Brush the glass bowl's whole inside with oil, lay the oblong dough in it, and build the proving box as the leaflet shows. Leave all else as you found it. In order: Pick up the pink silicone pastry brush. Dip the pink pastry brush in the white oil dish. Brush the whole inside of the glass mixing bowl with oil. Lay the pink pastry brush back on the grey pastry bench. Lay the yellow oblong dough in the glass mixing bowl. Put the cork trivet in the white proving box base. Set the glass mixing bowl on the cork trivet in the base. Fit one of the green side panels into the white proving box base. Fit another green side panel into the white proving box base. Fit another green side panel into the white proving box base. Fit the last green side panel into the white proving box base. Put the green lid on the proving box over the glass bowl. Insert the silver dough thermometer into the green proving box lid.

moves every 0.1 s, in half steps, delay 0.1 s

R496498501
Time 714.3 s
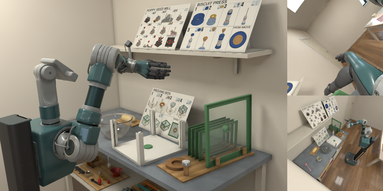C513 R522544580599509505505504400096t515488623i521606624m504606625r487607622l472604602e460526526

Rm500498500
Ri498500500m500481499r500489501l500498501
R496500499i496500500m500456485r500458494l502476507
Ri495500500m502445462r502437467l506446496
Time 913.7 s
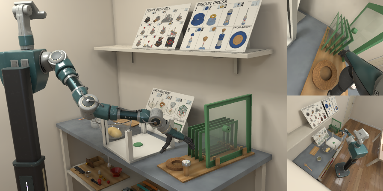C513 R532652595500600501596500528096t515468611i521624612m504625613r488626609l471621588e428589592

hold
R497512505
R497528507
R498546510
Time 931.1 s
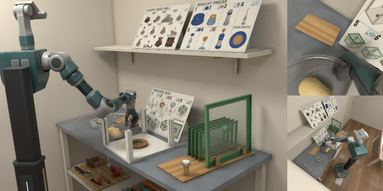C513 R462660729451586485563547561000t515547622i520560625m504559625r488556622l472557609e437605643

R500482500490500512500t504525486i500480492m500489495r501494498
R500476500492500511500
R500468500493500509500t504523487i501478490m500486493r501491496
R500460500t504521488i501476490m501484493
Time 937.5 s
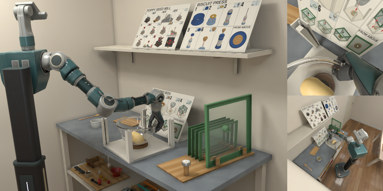C513 R501652678446583487565552555000t516547622i522561626m504561626r488557622l472557609e443596623

Rt500499500i500502500m501502500r500503500l500502500
Rt500499500i500502500m500502500r500503500l500503500
Rt500498500i500502500m500502500r500503500l500503500
Rt500492501i500505500m500505500r500506500l500507500
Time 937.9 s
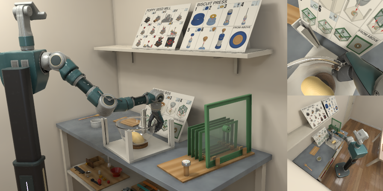C513 R500651677445582486565553555004t516546622i521565626m505564626r487561622l472559609e444596623

Rt499479502i500509500m500511499r500510500l500509500
Rt499469501i500513499m499514499r500513500l500514500
Rt499467499i500512499m499513499r500514500l500514501
Rt500484500i500507500m499506500l500513500
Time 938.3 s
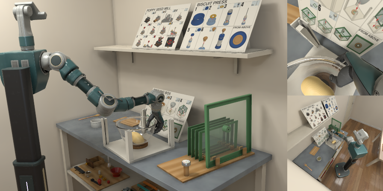C513 R501652677444581486564554555041t515521624i521576625m505577625r487573622l472572609e444596624

R496498499t500498501i500501500m499500500
Rt500505501
Rm500499500
hold
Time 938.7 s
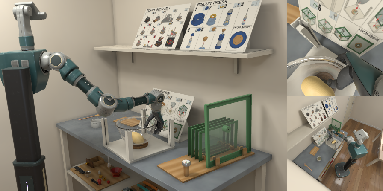C513 R500652677444581486564554555052t515513624i521580625m504579625r487580622l472582609e444596624

Rt500501500
hold
hold
hold
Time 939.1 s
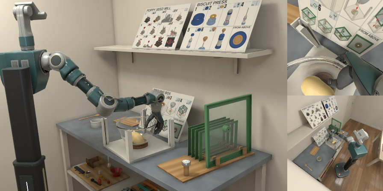C513 R500652677444581486564554555051t515514624i521580625m504579625r487580622l472582609e444596624

hold
R500498500
hold
hold
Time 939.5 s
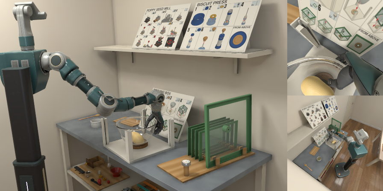C513 R501652677444581486564554555051t515514624i521580625m504579625r487580622l472582609e444596624

R496500501
hold
R498496500
R502486502
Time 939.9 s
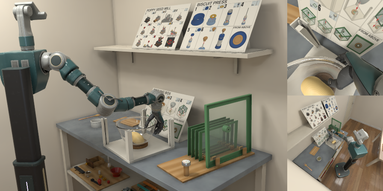C513 R501652677444581486564554555051t515514624i521580625m504579625r487580622l472582609e444596624

R507472505
R512458510
R518444513
R523426519
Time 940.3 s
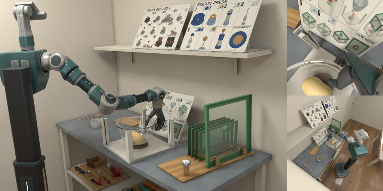C513 R503646679444581486564554555051t515514624i521580625m504579625r487580622l472582609e446594625

R524414525502502498500t500503500i500497500m500497500r500497500l501498500
R508410541503508493500t500508500i500492500m500492500r500491500l501492500
R489416558504514487500t500512500i500488500m500488500r500488500l500489500
R468426570505520481500t500511500i500488500m500488500r500487500l500489500
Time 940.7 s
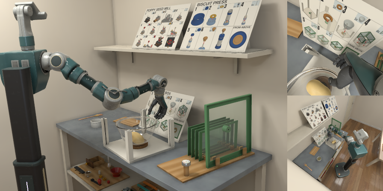C513 R507629686446583489568551553040t515519624i521574625m504574625r487574622l473577609e451589628

R455434576509524476500t500510500i500489500m500490500r500494500l500489500
R447440579508526474500t500505500i500495500r500494500l500495500
R445442579509524476500t500503500i500497500l500496500
R443444577511524480500t500499500
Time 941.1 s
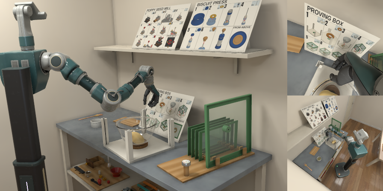C513 R498616703461592502584535542018t515530624i521562625m504562625r487564622l472565609e449592629

R440446574513522482500t500505499i499496499m500498499e495506523
R434448571516520483500t500501500i500499500m500499500
R427448566518520487500t500503500i500498500m500499500
R422452560521518491500t501507498i500497499m500498499
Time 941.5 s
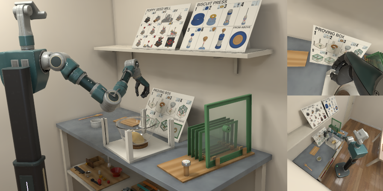C513 R487605719475595516593519531014t515532624i521560625m504561625r487562622l472564609e448593634

R420454557523516492500t500501500i500501500m500501500
R415458555525514494500
R415460551526512496500
R422464544524510498500
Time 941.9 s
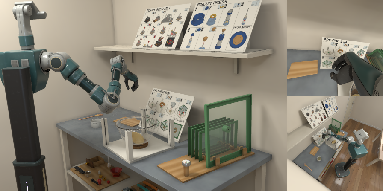C513 R470596732483592534597510522012t515534624i521561625m504561625r487562622l472564609e445598641

R433468536522508499500t500499500e486514528
R451478526516506500500
R468484517510504499500
R483492509
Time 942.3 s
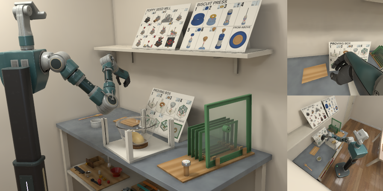C513 R459590739487587547598506518014t515533624i521561625m504562625r487562622l472564609e442601648

R492496501502500500500
hold
hold
hold
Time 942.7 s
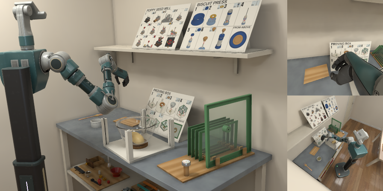C513 R458590740487586549598505517014t515532624i521561625m504562625r487562622l472564609e442601649

hold
R496500499
hold
hold
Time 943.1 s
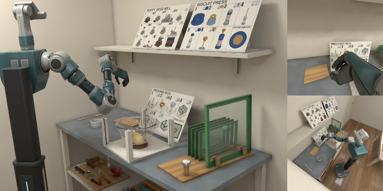C513 R457590740487586548598505518014t515532624i521561625m504562625r487562622l472564609e441601649

R497498496
hold
hold
B500497494
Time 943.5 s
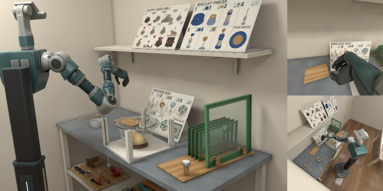C513 R457590740487586549598505518014t515532624i521561625m504562625r487562622l472564609e441601649

B499491484
B498484471
B497477459
B496472448
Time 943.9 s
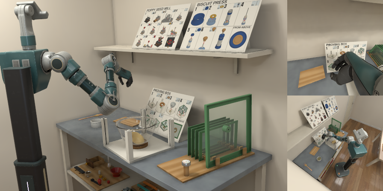C513 R467590733490587549599505512014t515532624i521561625m504562625r487562622l472564609e445601644

B495467439
B495463432
B494460426
B493458421
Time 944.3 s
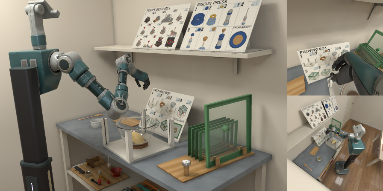C513 R496590704499587550600505494014t515532624i521561625m504562625r487562622l472564609e458601622

B493456418
B493456418
B493456419
B493458422
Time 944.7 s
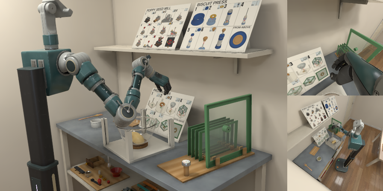C513 R526590660510586549596505471014t515532624i521561625m504562625r487562622l472564609e469601590

B493461427
B494465434
B495469443
B497474452
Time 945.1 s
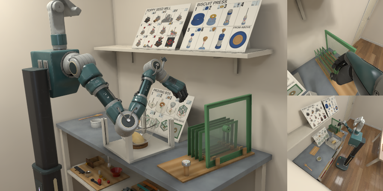C513 R542590617520586546588505452014t515532624i521561625m504562625r487562622l472564609e473601559

B498480463
B499487475
B499493487
hold
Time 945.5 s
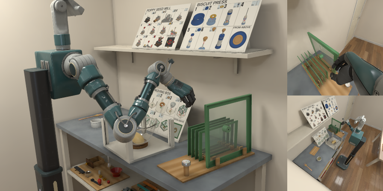C513 R547590595524586544583505444014t515532624i521561625m504562625r487562622l472564609e472601542

hold
hold
hold
hold
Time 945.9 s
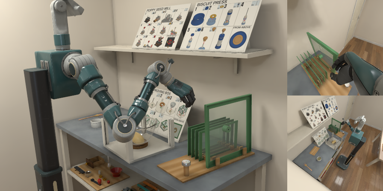C513 R547590596525586544582505444014t515532624i521561625m504562625r487562622l472564609e472601541

hold
hold
hold
R502504512500504498500
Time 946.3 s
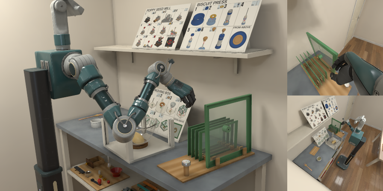C513 R547590595525586544582505444014t515532624i521561625m504562625r487562622l472564609e472601541

R510510527499510494500
R521520545497516492500
R531526558497522490500
R539534573496528486500
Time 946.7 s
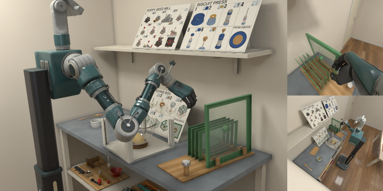C513 R551593601531586540578501437014t515532624i521561625m504562625r487562622l472564609e474602545

R544540580496530484500
R549544584498530484500
R553544581498530486500e522504594
R554544577496530486500e525496595
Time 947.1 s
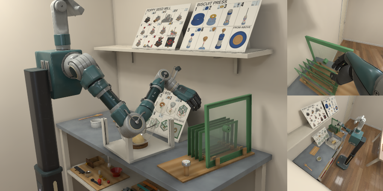C513 R562602617547583530562492422014t515532624i521561625m504562625r487562622l472564609e479605562

R558546574496530486500e523488600
R559548572498528488500
R559548568499526490500
R542556550499518492500
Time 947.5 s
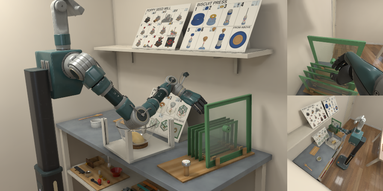C513 R576611632559579516544485411014t515532624i521561625m504562625r487562622l472564609e483603583

R523560529499512494500
R507552509
R500534500
R496518499
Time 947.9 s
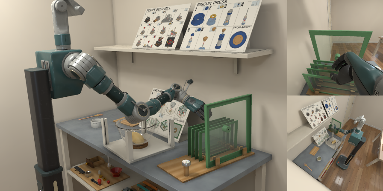C513 R581622637563577511536483408014t515532624i521561625m504562625r487562622l472564609e484600595

hold
R498500500
hold
R496500501
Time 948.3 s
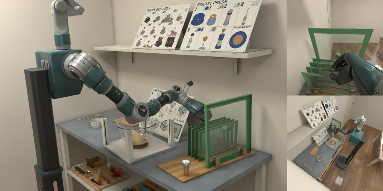C513 R581624637563577511537484408014t515532624i521561625m504562625r487562622l472564609e483601595

R493506505498500498500
R487516510496498499500
R488522512496498499500
R489526510496498499500
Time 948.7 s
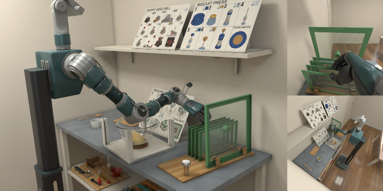C513 R580626638563577510537482409014t515532624i521561625m504562625r487562622l472564609e483601596

R493526505
R496526501
R496522499
R496518501
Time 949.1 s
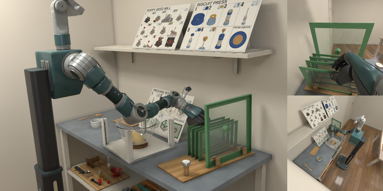C513 R579632639563577509538480410014t515532624i521561625m504562625r487562622l472564609e482602597

R496510501
hold
hold
hold
